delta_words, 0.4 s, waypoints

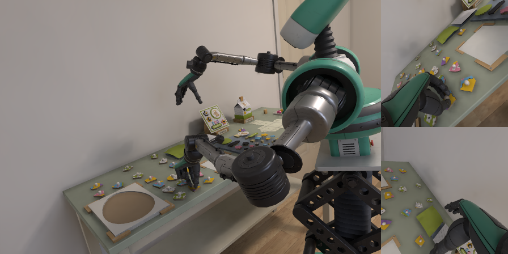R -47 231 1187, 0 100 0, -87 0 50, 96, tips 15 -12 123, 21 106 124, 4 106 125, -13 107 122, -28 104 102. L -69 481 888, 0 100 -1, 51 -1 -86, 6, tips 15 -37 124, 24 -57 125, 6 -58 125, -10 -40 64, -21 -39 58. Base. Camera 1354, -5 28 96, 99 17 0

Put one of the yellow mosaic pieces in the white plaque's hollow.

R right 0 L left 28 up 35 near 16 ccw 6 close 6t500496499i500503499m500503499r500499497l500499498
